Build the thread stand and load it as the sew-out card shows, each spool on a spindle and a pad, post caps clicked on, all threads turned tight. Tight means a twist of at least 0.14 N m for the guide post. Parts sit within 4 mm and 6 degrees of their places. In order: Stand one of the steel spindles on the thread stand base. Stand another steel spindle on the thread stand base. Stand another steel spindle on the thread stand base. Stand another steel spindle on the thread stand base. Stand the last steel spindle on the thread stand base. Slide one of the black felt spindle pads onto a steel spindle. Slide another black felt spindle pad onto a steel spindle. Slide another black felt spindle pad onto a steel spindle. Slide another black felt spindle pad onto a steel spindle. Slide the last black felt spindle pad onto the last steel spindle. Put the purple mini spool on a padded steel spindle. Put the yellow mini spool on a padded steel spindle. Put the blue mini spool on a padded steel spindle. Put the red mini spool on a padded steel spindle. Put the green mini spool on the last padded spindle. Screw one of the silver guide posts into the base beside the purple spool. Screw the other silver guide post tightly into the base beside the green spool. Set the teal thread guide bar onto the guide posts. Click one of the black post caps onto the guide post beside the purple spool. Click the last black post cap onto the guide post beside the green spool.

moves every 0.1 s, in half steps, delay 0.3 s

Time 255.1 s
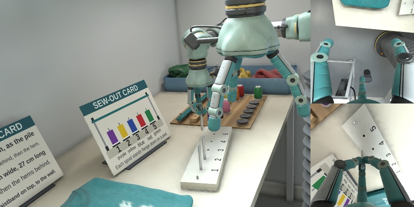C517 R526595525500600500509500400003t500491646i508504646m490505646e565538584 L531546383500600500487500599142t500582647i571459647m429459647e596504362

R504510448498500500500
R503510476
hold
hold
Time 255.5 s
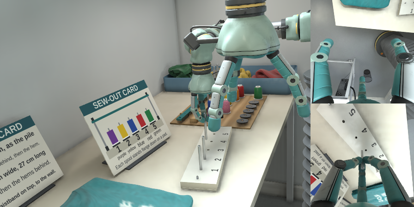C517 R527594505500600500509500400003t500491646i508504646m490505646e557538569 L531546383500600500487500599142t500582647i571459647m429459647e597504362

hold
hold
hold
hold
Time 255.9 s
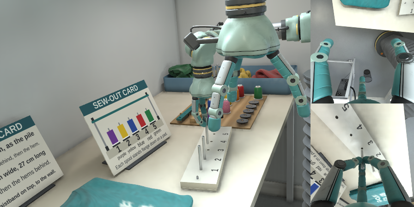C517 R527596502500600500509500400003t500491646i508504646m490505646e556539567 L531546383500600500487500599142t500582647i571459647m429459647e597504362

R502498502i490497494
R501498504
hold
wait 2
R502510500
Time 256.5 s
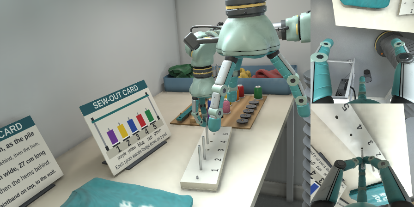C517 R527596502500600499509499400003t500492646i508505646m490505646e556539567 L531546383500600500487500599142t500582647i571459647m429459647e597504362

R504522501
R504526501
R502520502
R502514502
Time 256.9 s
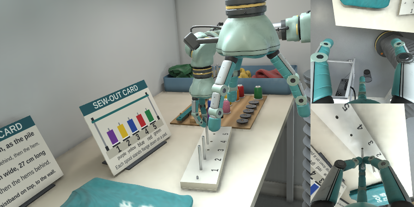C517 R527597502500600499509499400003t500492646i508505646m491505646e556539567 L531546383500600500487500599142t500582647i571459647m429459647e597504362

R502514502
R502514500
R502516500
R502516500
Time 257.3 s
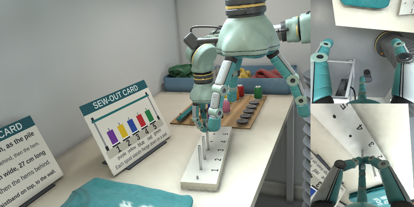C517 R527601502500600499509499400003t500492646i508505646m491505646e556542567 L531546383500600500487500599142t500582647i571459647m429459647e597504362

R502516502
R502512502
R502508502
hold
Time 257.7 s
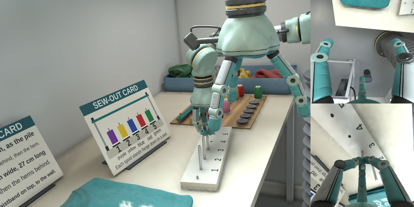C517 R527604502500600499509499400003t500492646i508505646m491505646e556544567 L531546383500600500487500599142t500582647i571459647m429459647e597504362

hold
hold
R504496501t500504498i493496496m508497496
R504492501t500501500i497499499m503499499
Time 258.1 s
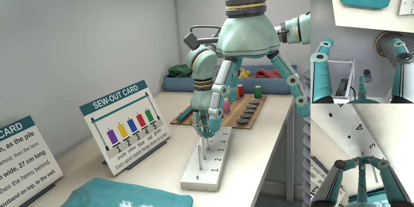C517 R527606502500600499509499400003t500492646i508505646m491505646e557545567 L531546383500600500487500599142t500582647i571459647m429459647e597504362

R502478500t500499500i501500500m499500500
R501460504t500498500i502501500m498501500
R505442523t500497499i503502499m497501499
R511436548t500496500i503502500m496502500
R516450583t500494500i504503500m496502500
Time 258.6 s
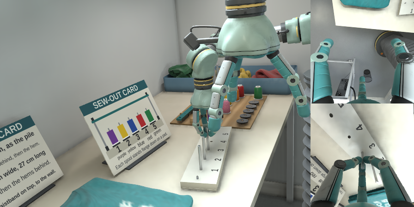C517 R527604502500600499509499400006t500490646i510505647m489506647e557545567 L531546383500600500487500599142t500582647i571459647m429459647e597504362

R520470612
R521488630m499501500
R520494636
R520496636
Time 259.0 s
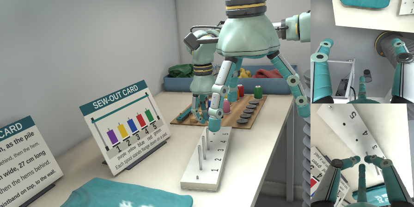C517 R528595511500600499509500400015t500485646i513508646m486508646e559539573 L531546383500600500487500599142t500582647i571459647m429459647e597504362

R523496635i501500500
R523496633
R523496633t500499500
R523494633
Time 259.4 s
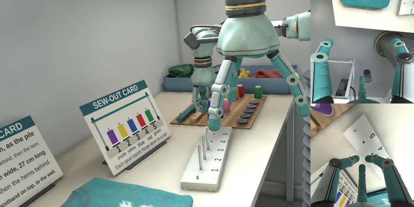C517 R531594534500600499509499400017t500483646i515509646m485508646e570537591 L531546384500600500487500599142t500582647i571459647m429459647e597504362

R523494635
R523494635502500500500
R523496633
R523496633
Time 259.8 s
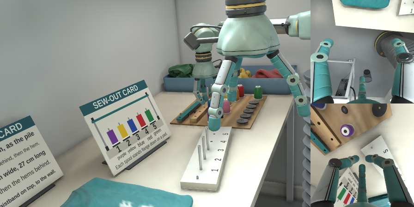C517 R535594557500600499509499400018t500483646i515509646m485508646e585536605 L531546384500600500487500599142t500582647i571459647m429459647e596504362

R523496633
R523494633
R521494632
R521494632
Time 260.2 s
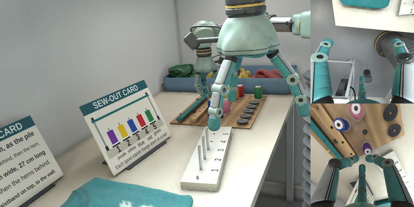C517 R538594580500600499509499400018t500482646i515509646m485508646e599535614 L531546384500600500487500599142t500582647i571459647m429459647e596504362

R521496632
R522496627
R522498614
R516504585
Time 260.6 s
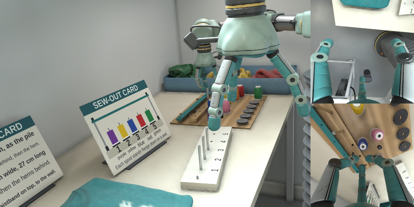C517 R542593603500600499509499400018t500482646i515509646m485508646e610535619 L531546384500600500487500599142t500582647i571459647m429459647e596504362

R512510554
R506510525
hold
hold
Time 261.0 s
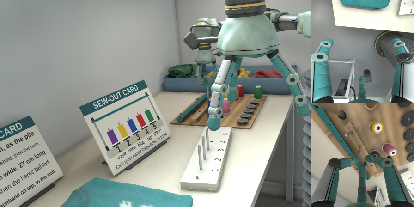C517 R544594622500600499509499400018t500482646i515509646m485508646e615534621 L531546384500600500487500599142t500582647i571459647m429459647e596504362

R502496498
hold
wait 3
R501496496
hold
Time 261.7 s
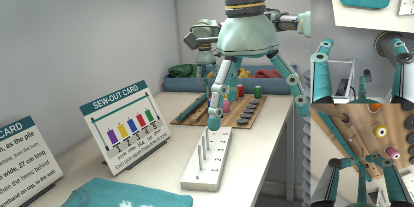C517 R545595624500600500509500400018t500482646i515509646m485508646e616535621 L531546384500600500487500599142t500582647i571459647m429459647e596504362

hold
R503496496
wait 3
R502508498
R502520498
R502534498
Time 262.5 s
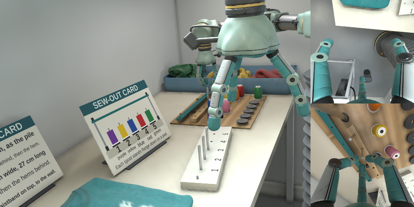C517 R545595624500600500509500400018t500482646i515509646m485508646e616535621 L531546384500600500487500599142t500582647i571459647m429459647e596504362

R502540498
R502540498
R502532498
R502518498
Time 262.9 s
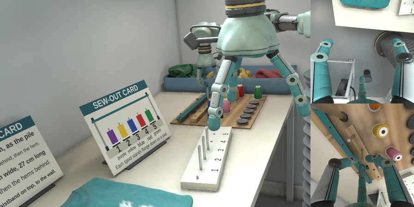C517 R545599624500600500509500400019t500482646i515509646m485508646e616535621 L531546384500600500487500599142t500582647i571459647m429459647e596504362

R502506498
hold
hold
hold
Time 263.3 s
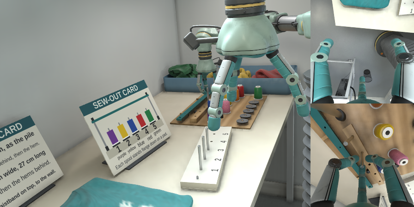C517 R545605624500600500509500400019t500482646i515509646m485508646e615536621 L531546384500600500487500599142t500582647i571459647m429459647e596504362

Rt500504500i496498500m504498500
hold
R502498498i496498500m504498500
Rt500504500i496498500m504498500
Ri496498500m504498500
Rt500504500i496498500m504498500
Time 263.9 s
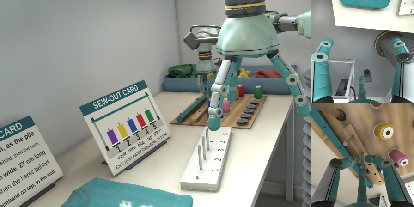C517 R545605624500600500509500400013t500485646i513507646m487507646e615536621 L531546384500600500487500599142t500582647i571459647m429459647e596504362

Rt500504500i496497500m504498500
Rt500502499i497498498m503498498
Rt500504497i493496495m507496495
Rt500506496i490494493m510494493
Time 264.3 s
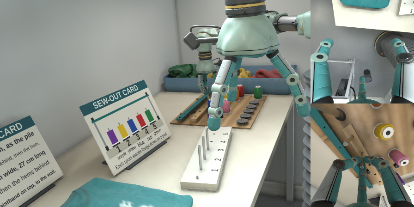C517 R545605624500600500509500400005t500489647i509505647m491505647e615536621 L531546384500600500487500599142t500582647i571459647m429459647e596504362

Ri491495494m509495494
hold
Rm508496495
hold
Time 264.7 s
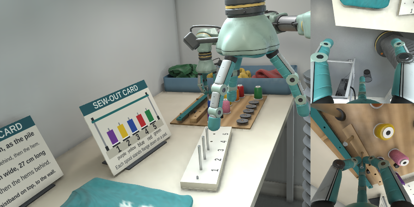C517 R545605624500600500509500400003t500489646i508505646m492504646e615536621 L531546384500600500487500599142t500582647i571459647m429459647e596504362

R502486498
R502472498
R496456483
R486450458
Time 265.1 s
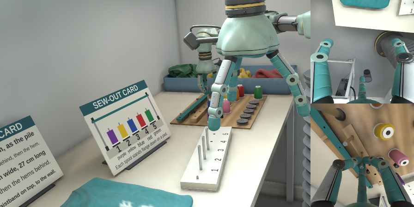C517 R545605624500600500509500400003t500489646i508505646m492504646e615536621 L531546384500600500487500599142t500582647i571459647m429459647e596504362

R473456425
R460470399
R454484386e435496476 Le495502505
R451490380
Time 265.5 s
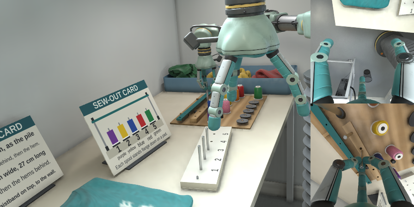C517 R544600621500600500509500400003t500490646i508505646m492504646e615536621 L531546384500600500487500599142t500582647i571459647m429459647e596504362

R453492378
R458492375
R462492373
R468492372i493495496m508496496
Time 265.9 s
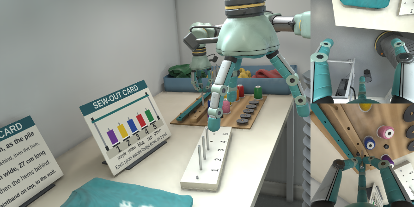C517 R535596601500600500509500400003t500490646i508505646m492504646e606535617 L531546384500600500487500599142t500582647i571459647m429459647e596504362

R474492371
R483492368
R491492367
R499494368
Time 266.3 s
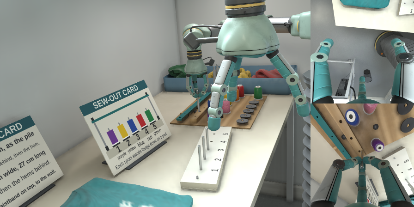C517 R528596580500600500509500400003t500490646i508505646m492504646e594535611 L531546384500600500487500599142t500582647i571459647m429459647e596504362

R507494370e433498444
R513494369e436498440
R517492369e437500436
R521492370
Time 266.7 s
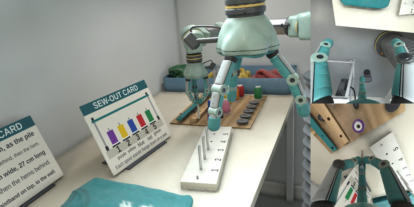C517 R527595557500600500509500400003t500490646i508505646m492504646e582536603 L531546384500600500487500599142t500582647i571459647m429459647e596504362

R521492374
R521494382
R518500404
R514508431
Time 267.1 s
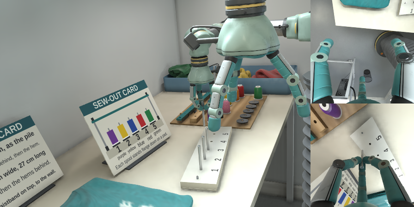C517 R529594535500600500509500400003t500490646i508505646m492504646e572536593 L531546383500600500487500599142t500582647i571459647m429459647e596505362

R510512461
hold
R503502496
hold
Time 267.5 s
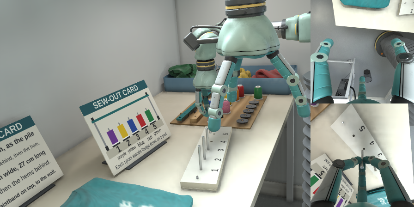C517 R532595519500600500509500400003t500490646i508505646m492504646e564537582 L531546383500600500487500599142t500582647i571459647m429459647e596504362

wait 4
R501498504
hold
hold
hold
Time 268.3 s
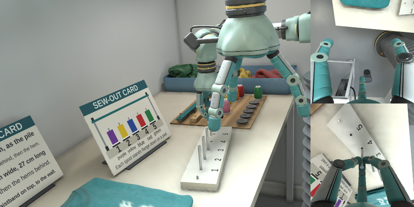C517 R532596518500600500509500400003t500490646i508505646m492504646e563538581 L531546383500600500487500599142t500582647i571459647m429459647e597504362

hold
R502510500
R502522500
R502526500
R502522500t500507497
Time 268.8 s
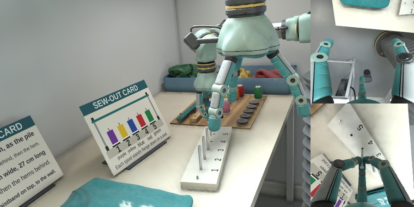C517 R532596518500600500509500400003t500490646i508505646m492504646e563538581 L531546383500600500487500599142t500582647i571459647m429459647e597504362

R502514500
R502512500
R504514501
R504518501
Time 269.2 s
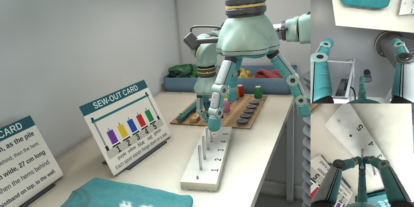C517 R532600518500600500509500400003t500490646i508505646m492504646e563541581 L531546383500600500487500599142t500582647i571459647m429459647e597504362

R504518501
R502516502
R502510500
R502508500
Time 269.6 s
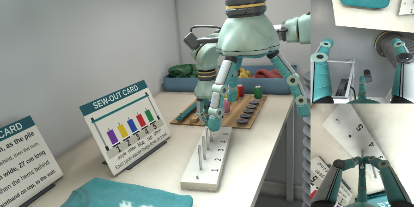C517 R532603518500600500509500400003t500490646i508505646m492504646e563543581 L531546383500600500487500599142t500582647i571459647m429459647e597504362

hold
hold
hold
R502496500t500505497i494496497m506496497
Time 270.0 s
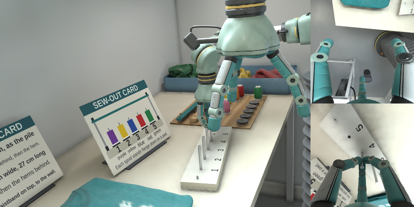C517 R532606518500600500509500400003t500490646i508505646m492504646e564544581 L531546383500600500487500599142t500582647i571459647m429459647e597504362

R502492500t500502499i498499499m502499499
R502476500t500499500i501500500m499500500
R501460504t500498500i502501500m498501500
R505442523t500497500i503501500m497502500
R509438548t500496500i504502500m497502500
R516450581t500496500i504502500m496503500
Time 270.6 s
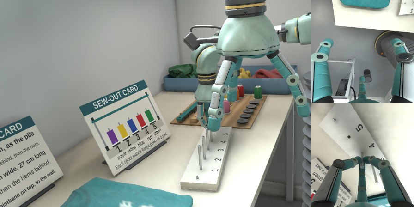C517 R532605518500600500509500400005t500489646i509505646m491505646e564544581 L531546383500600500487500599142t500582647i571459647m429459647e597505362

R521472608500498500500i503502500
R524488627t500498500m497502500
R525494633500496500500
R525496633
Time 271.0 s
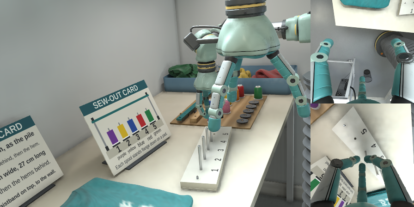C517 R533596524500600500509500400013t500485646i513507646m488507646e567538587 L531546383500600500487500599142t500582647i571459647m429459647e597504362

R525496631
R523496631502496498500
R523494631
R523494631500496500500
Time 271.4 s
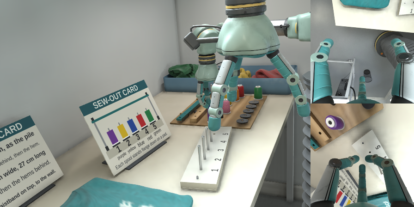C517 R536594546500600500511500401018t500483646i515508646m485509646e581537602 L531546384500600500487500599142t500582647i571459647m429459647e597505362

R525494631
R525496631500498500500
R525496631502498500500
R523496631502496500500
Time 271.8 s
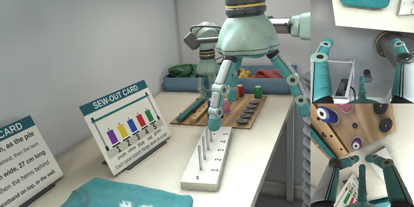C517 R540594569500600500513500401018t500483646i515508646m485509646e596536613 L531546384500600500487500599142t500582647i571459647m429459647e596505362

R523494631
R523494631
R525494631502498500500
R525494631502496500500
